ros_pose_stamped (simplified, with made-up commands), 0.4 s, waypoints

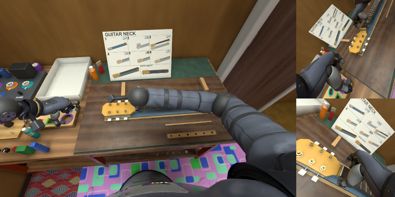R 495 -11 941, 0 1 -100, 100 -8 0, 43, tips 15 6 125, 15 85 125, 6 43 74, -10 40 66, -22 39 60. L 436 281 994, 0 0 -100, -77 63 0, 37, tips 15 -11 112, 15 -82 113, 6 -43 74, -10 -41 66, -21 -39 60. Base. Head -9 54. Camera 122 -11 1492, 58 -9 -81, -16 -99 0
right_pose: {position: {x: 0.4946, y: -0.0114, z: 0.9412}, orientation: {x: -0.733, y: -0.680, z: -0.002, w: 0.002}}
right_gripper: {position: 0.0429}
right_thumb: {thumb_x: 0.0153, thumb_y: 0.0064, thumb_z: 0.1246}
right_index: {index_x: 0.0149, index_y: 0.0851, index_z: 0.1255}
right_middle: {middle_x: 0.0059, middle_y: 0.0435, middle_z: 0.0743}
right_ring: {ring_x: -0.0100, ring_y: 0.0403, ring_z: 0.0664}
right_little: {little_x: -0.0215, little_y: 0.0390, little_z: 0.0596}
left_pose: {position: {x: 0.4357, y: 0.2814, z: 0.9936}, orientation: {x: 0.429, y: -0.903, z: 0.001, w: 0.001}}
left_gripper: {position: 0.0365}
left_thumb: {thumb_x: 0.0153, thumb_y: -0.0112, thumb_z: 0.1121}
left_index: {index_x: 0.0147, index_y: -0.0821, index_z: 0.1130}
left_middle: {middle_x: 0.0065, middle_y: -0.0433, middle_z: 0.0738}
left_ring: {ring_x: -0.0098, ring_y: -0.0406, ring_z: 0.0657}
left_little: {little_x: -0.0213, little_y: -0.0388, little_z: 0.0596}
base: {forward: 0.0000, left: 0.0000, turn_left: 0.000}
head: {pan: -0.157, tilt: 0.943}

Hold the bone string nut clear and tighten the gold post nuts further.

right_pose: {position: {x: 0.4946, y: -0.0114, z: 0.9312}, orientation: {x: -0.734, y: -0.680, z: -0.002, w: 0.003}}
right_gripper: {position: 0.0388}
right_thumb: {thumb_x: 0.0153, thumb_y: 0.0080, thumb_z: 0.1248}
right_index: {index_x: 0.0149, index_y: 0.0814, index_z: 0.1256}
right_middle: {middle_x: 0.0069, middle_y: 0.0435, middle_z: 0.0743}
right_ring: {ring_x: -0.0100, ring_y: 0.0403, ring_z: 0.0663}
right_little: {little_x: -0.0205, little_y: 0.0390, little_z: 0.0596}
left_pose: {position: {x: 0.4360, y: 0.2821, z: 0.9942}, orientation: {x: 0.429, y: -0.903, z: 0.001, w: 0.001}}
left_gripper: {position: 0.0363}
left_thumb: {thumb_x: 0.0153, thumb_y: -0.0111, thumb_z: 0.1121}
left_index: {index_x: 0.0145, index_y: -0.0817, index_z: 0.1131}
left_middle: {middle_x: 0.0058, middle_y: -0.0434, middle_z: 0.0732}
left_ring: {ring_x: -0.0098, ring_y: -0.0406, ring_z: 0.0652}
left_little: {little_x: -0.0207, little_y: -0.0388, little_z: 0.0595}
base: {forward: 0.0000, left: 0.0000, turn_left: 0.001}
